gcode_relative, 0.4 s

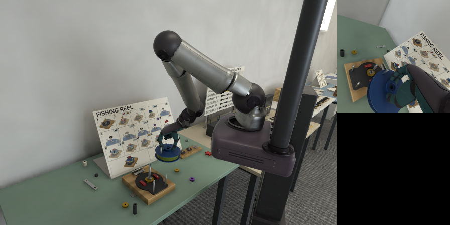R 384 -34 189, -1 0 -100, 98 21 -1, 32, tips 15 22 124, 24 69 125, 5 69 125, -10 43 56, -22 42 51. Base. Camera 17 857 732, 36 -86 -35, -91 -41 6

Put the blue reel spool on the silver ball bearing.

G91 G1 X34.0 Y61.3 Z8.6 A0.1 B-0.1 C-4.1 S17.2
